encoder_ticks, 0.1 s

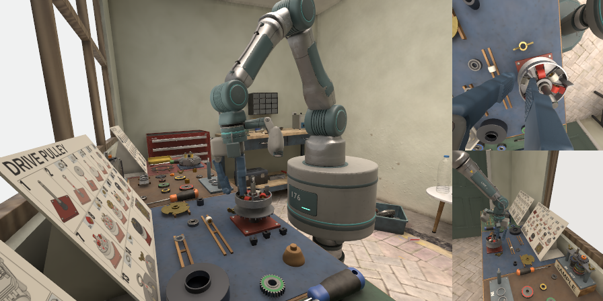R joints -12 27 111 4 45 -46, 506 113 97, -7 4 -100, -81 58 8, 24. Torso joints 181. Base. Camera 789 606 300, -44 -88 -16, -89 46 -5
1912,2358,3312,2096,2558,1529,24,181,0,0,2048

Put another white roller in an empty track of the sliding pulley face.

1909,2354,3320,2096,2554,1532,24,181,0,0,2048
